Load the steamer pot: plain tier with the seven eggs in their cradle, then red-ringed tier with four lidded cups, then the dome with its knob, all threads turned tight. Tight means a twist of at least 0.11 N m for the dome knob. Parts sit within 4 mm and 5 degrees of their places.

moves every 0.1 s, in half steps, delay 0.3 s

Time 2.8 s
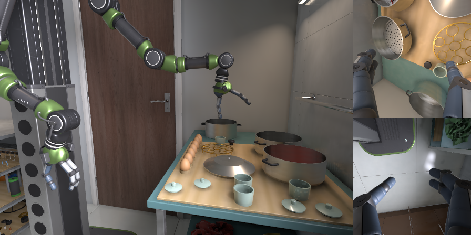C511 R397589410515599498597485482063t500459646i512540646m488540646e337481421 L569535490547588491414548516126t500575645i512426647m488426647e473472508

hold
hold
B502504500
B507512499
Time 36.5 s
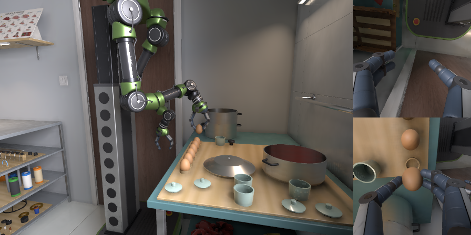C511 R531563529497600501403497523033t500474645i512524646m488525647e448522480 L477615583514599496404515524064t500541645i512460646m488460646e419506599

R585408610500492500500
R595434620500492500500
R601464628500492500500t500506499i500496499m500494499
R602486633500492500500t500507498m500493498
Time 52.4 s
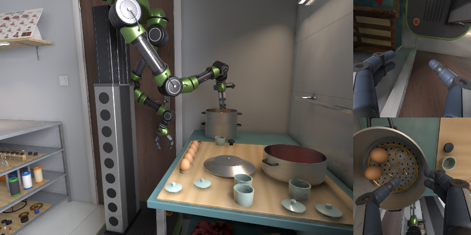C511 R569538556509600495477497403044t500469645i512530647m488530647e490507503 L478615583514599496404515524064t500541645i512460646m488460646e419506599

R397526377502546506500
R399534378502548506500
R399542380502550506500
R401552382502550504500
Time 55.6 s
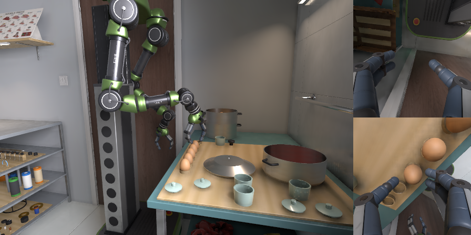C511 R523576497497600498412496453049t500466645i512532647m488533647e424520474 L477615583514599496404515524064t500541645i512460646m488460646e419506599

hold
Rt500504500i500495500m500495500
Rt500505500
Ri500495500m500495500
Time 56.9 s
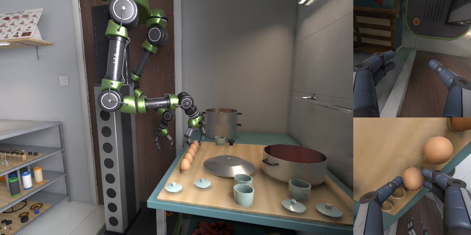C511 R523580497497600499412497453034t500475646i512526647m488527647e424520474 L477615583514599496404515524064t500541645i512460646m488460646e419506599

R504442504500498500500
R511404517500488500500
R523378533500476500500
R538368558500460500500
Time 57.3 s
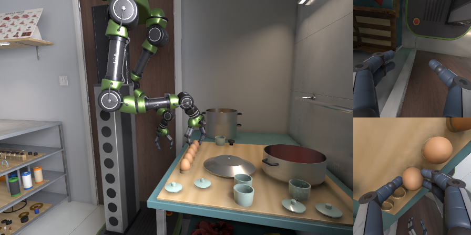C511 R523578497497600499412497453032t500475645i512524647m488525647e424520474 L477615583514599496404515524064t500541645i512460646m488460646e419506599

R553372580500446500500
R566384601500434502500
R575398615500426502500
R581412624500422502500
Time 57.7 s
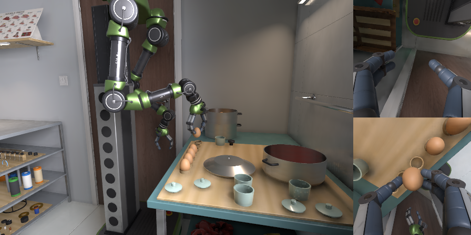C511 R526561502498600498418497443032t500475645i512524647m488525647e430521475 L477615583515599496404515524064t500541645i512460646m488460646e419506599

R584424632500420500500
R586436636500420500500
R588448638502420500500
R590464640502422500500
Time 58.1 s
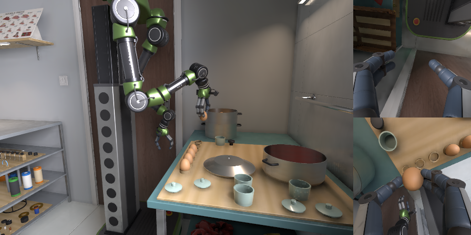C511 R540541523498600496453496412032t500475645i512524647m488525647e462521484 L478615583514599496404515524064t500541645i512460646m488460646e419506599

R592480642502422500500
R590502638502426500500
R584522634502430500500
R571552613502440500500
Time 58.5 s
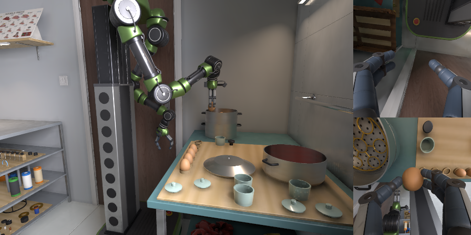C511 R553534543500600495492495400032t500475645i512524647m488525647e481513495 L478615583514599496404515524064t500541645i512460646m488460646e419506599

R556576590502452500500
R536584556502468498500
R517576529
R504550508502494498500
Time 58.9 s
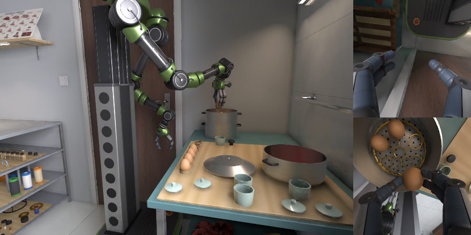C511 R568536566501600495534496406032t500475645i512524647m488525647e500497510 L478615583514599496404515524064t500541645i512460646m488460646e419506599

R498526500502498498500
hold
hold
hold
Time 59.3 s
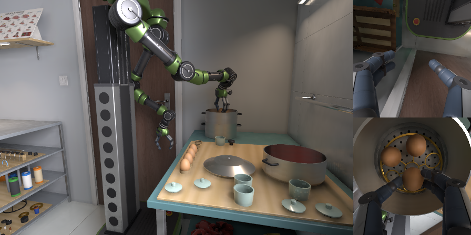C511 R573549574501600496547496412032t500475645i512524647m488525647e507488516 L478615583514599496404515524064t500541645i512460646m488460646e419506600

hold
hold
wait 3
R496506498
R496514496
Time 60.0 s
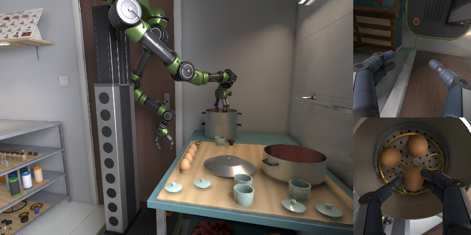C511 R573550574502600497547496412032t500475645i512524647m488525647e507488516 L478615583514599496404515524064t500541645i512460646m488460646e419506599

R496526496
R496532498
R496532498
R498526500
R498516498
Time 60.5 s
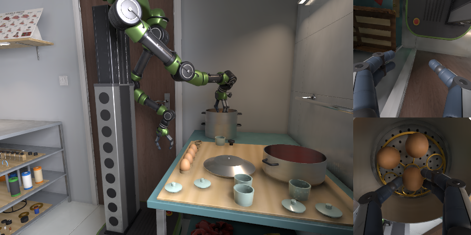C511 R573554574502600497547496412032t500475645i512524647m488525647e507488516 L478615583514599496404515524064t500541645i512460646m488460646e419506599

hold
hold
R496500498t500506499i500495499m500495499
R496498498t500502500i500498500m500498500
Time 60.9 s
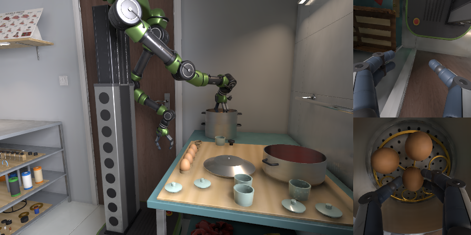C511 R573558574502600497547496412032t500475645i512524647m488525647e508487516 L478615583514599496404515524064t500541645i512460646m488460646e419506599

Rt500499500i500501500m500501500
R496494498t500498500i500502500m500502500
R496476498t500497500i500504500m500504500
R494452494500502500500t500497500
R487426477500510500500t500498500i500504500
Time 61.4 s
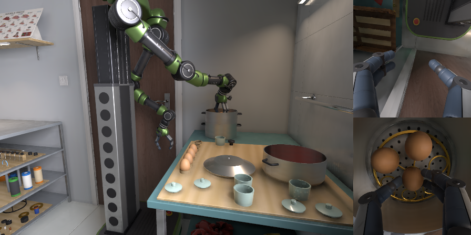C511 R573557574502600497547496412035t500473645i512525647m488526647e507487516 L478615583514599496404515524064t500541645i512460646m488460646e419506599

R472414453500522500500
R451418418500536500500t500499500
R433434389500550500500
R420456368500560502500
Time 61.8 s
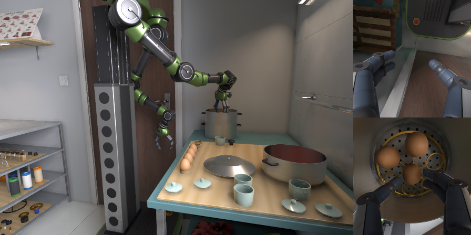C511 R572549572502600497545496411041t500471645i512529647m488529647e503493513 L478615583514599496404515524064t500541645i512460646m488460646e419506599

R414472360500566502500
R414490356500568502500
R414500356498570502500t500499501
R414512356498572502500
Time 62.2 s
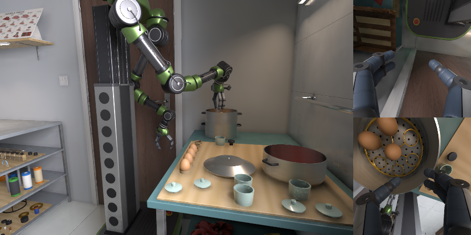C511 R563539557502600497522497403043t500470645i512530647m488530647e492505503 L478615583514599496404515524064t500541645i512460646m488460646e419506599

R414518358498576502500t500499500
R414528358498578500500
R416534360498578500500
R418544362498580500500
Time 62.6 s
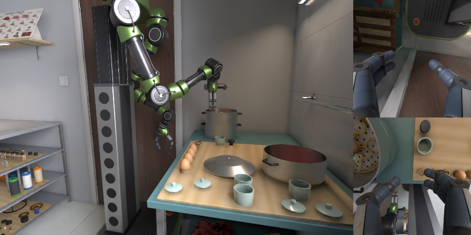C511 R547539530499600497476497403044t500469646i512530647m488530647e467519486 L478615583514599496404515524064t500541645i512460646m488460646e419506599

R420552364498582500500
R423564371498582500500
R429574379498578500500
R438584397498568500500
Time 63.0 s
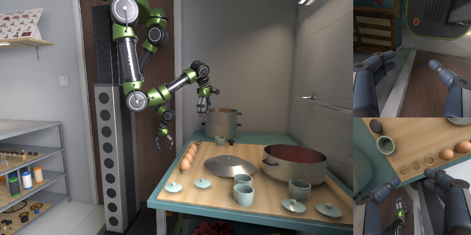C511 R533545506498600498435497424044t500469645i512530647m488530647e442522477 L477615583514599496404515524064t500541645i512460646m488460646e419506599

R451588418498556500500
R468582445498538500500
R483568467498524500500
R493544486
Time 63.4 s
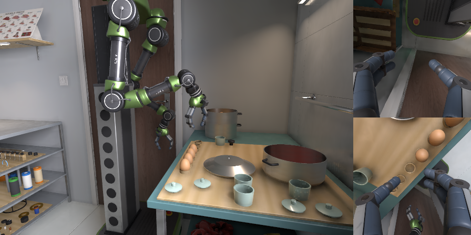C511 R521557487497600499409497459044t500469645i512530647m488530647e422520477 L477615583515599496404515524064t500541645i512460646m488460646e419506599

hold
hold
hold
hold
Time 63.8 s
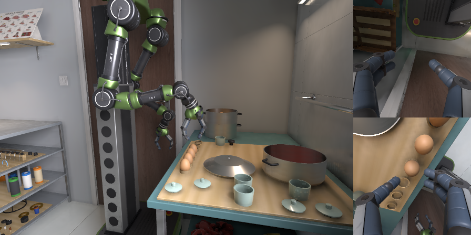C511 R518567481496600500404497472044t500469645i512530647m488530647e418519478 L477615583515599496404515524064t500541645i512460646m488460646e419506599

hold
hold
R502500500
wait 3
R500520500t500497500i500503500m500503500
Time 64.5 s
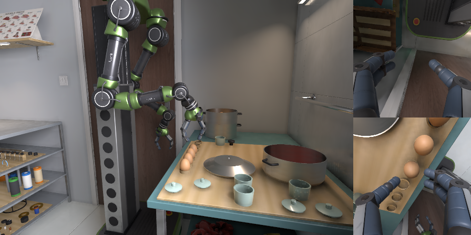C511 R518568481497600499404497472044t500469645i512530647m488530647e417519478 L477615583514599496404515524064t500541645i512460646m488460646e419506599

R502538502
R500550502
R502546500
R500542500
R500538500
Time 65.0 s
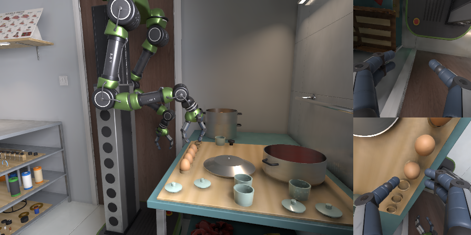C511 R518571481497600499404496472047t500467645i512532647m488531647e418519478 L477615583515599496404515524064t500541645i512460646m488460646e419506599

R500526500
hold
hold
hold
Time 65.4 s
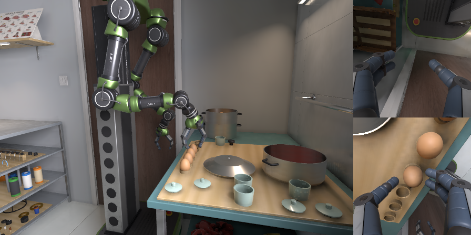C511 R519579481496600499404496472049t500466645i512533647m488532647e418519478 L477615583514599496404515524064t500541645i512460646m488460646e419506599

R498500500t500504500i500495500m500496500
Rm500495500
Rt500505500i500495500m500495500
Rt500505500i500494500m500495500
Rt500504500i500495500m500495500
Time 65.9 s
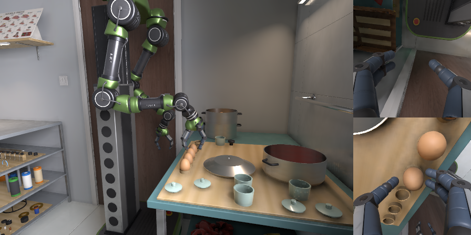C511 R519580481497600499404497472048t500466645i512532647m488532647e418519478 L477615583514599496404515524064t500541645i512460646m488460646e419506599

Rt500504500i500494500m500495500
Rt500504501i500494500m500500499
Rt500501500i500499499m500499499
Rt500503499i500497499m500496499
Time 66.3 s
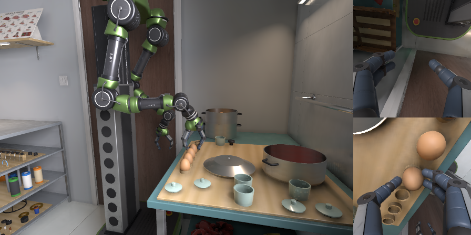C511 R518580481497600499404497472036t500472645i512526647m488527647e417519478 L477615583514599496404515524064t500541645i512460646m488460646e419506599

Rt500506498i500495498m500493499
R502496500
R502472500i500494499
R504442506500498500500
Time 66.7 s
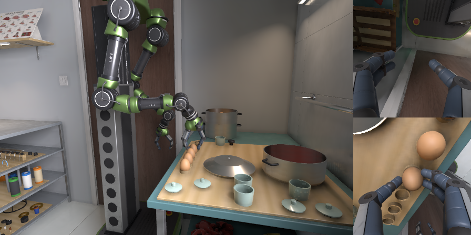C511 R518580481497600499404496472033t500474645i512524647m488526646e417519478 L477615583514599496404515524064t500541645i512460646m488460646e419506599

R511408526500490500500i500495499
R522386551500482500500
R537380582500472500500t500507498i500494498
R545386606500468502500m500493498
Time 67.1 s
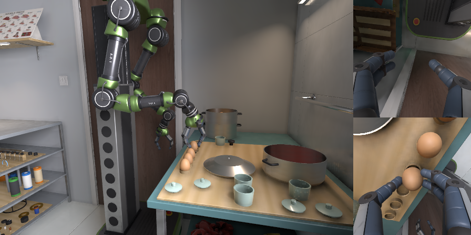C511 R519574482497600499404497472033t500474645i512524647m488525647e418519478 L477615583514599496404515524064t500541645i512460646m488460646e419506599

R555400626500464502500t500508497i500493498
R558410637500464502500
R562422643502464500500t500508498
R564430647502466500500
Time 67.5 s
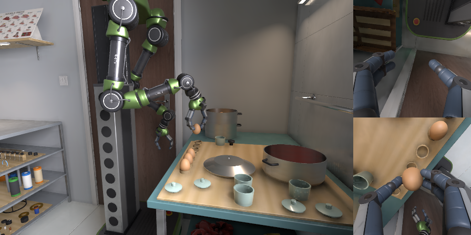C511 R526553498497600498411496455032t500474645i512523647m488525647e431522475 L477615583515599497404515524064t500541645i512460646m488460646e419506599

R564438649502470500500
R563444653502474500500
R565454655502476500500
R567462655502478500500
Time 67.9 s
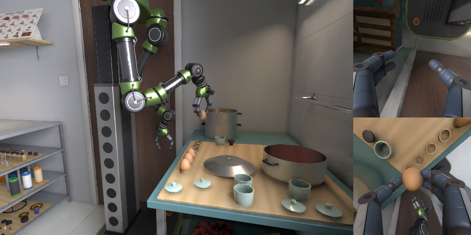C511 R536542520498600497421496439032t500474645i512523647m488525646e448522479 L477615583514599497404515524064t500541645i512460646m488460646e419506599

R567474657502480500500
R567484657502482500500
R565504657502482500500
R564524651502484498500
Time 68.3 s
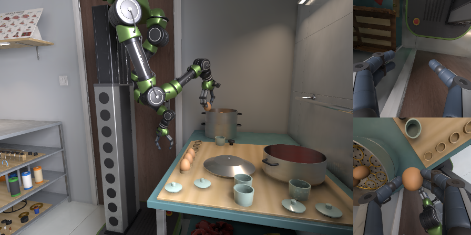C511 R547534546497600497430496429032t500474645i512523647m488525646e469518493 L478615583514599496404515524064t500541645i512460646m488460646e419506599

R554554630502488498500
R546576604502492498500
R527584565
R515574535
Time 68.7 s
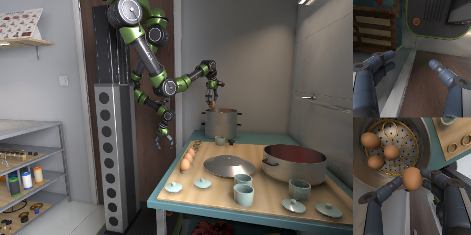C511 R558536573497600496438495422032t500474645i512523647m488525646e484508508 L478615583514599496404515524064t500541645i512460646m488460646e419506599

R504548510
R500524500
hold
hold
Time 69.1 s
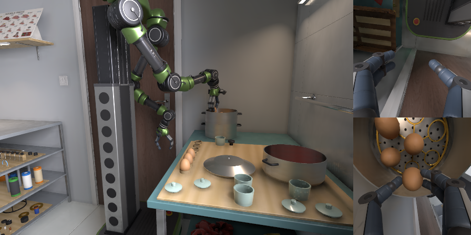C511 R563549585497600496440495420032t500474645i512523647m488525646e489502516 L478615583514599496404515524064t500541645i512460646m488460646e419506600

hold
hold
hold
hold
R496496496
